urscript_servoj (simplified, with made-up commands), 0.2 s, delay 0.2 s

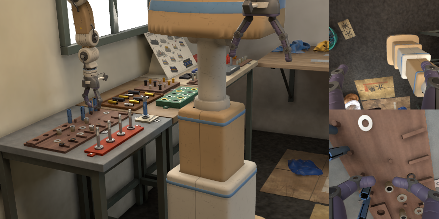R joints 7 78 -115 78 17 -1 21, -36 -594 53, 0 -1 -100, 28 96 -1, 26, tips 0 -22 130, 0 21 131. L joints 117 48 -102 133 -84 19 -96, 294 284 415, 0 0 -100, 0 -100 0, 126, tips 0 75 146, 0 -74 147. Torso joints 732. Base. Camera 1383 713 641, -79 -53 -30, -54 84 -3
right: servoj([0.1238, 1.3627, -2.0011, 1.3611, 0.2952, -0.0125, 0.3672])
right: rq_move(203)
right: set_thumb([0.000, -0.022, 0.130])
right: set_index([0.000, 0.021, 0.131])
left: servoj([2.0386, 0.8299, -1.7751, 2.3167, -1.4639, 0.3278, -1.6685])
left: rq_move(0)
left: set_thumb([0.000, 0.075, 0.146])
left: set_index([0.000, -0.074, 0.147])
set_torso([0.732])
set_base([0.000, 0.000, 0.0000])

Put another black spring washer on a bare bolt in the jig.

right: servoj([0.1901, 1.4229, -2.0067, 1.4986, 0.2445, -0.0799, 0.0266])
right: set_index([0.000, 0.020, 0.131])
set_base([0.000, 0.000, 0.0002])
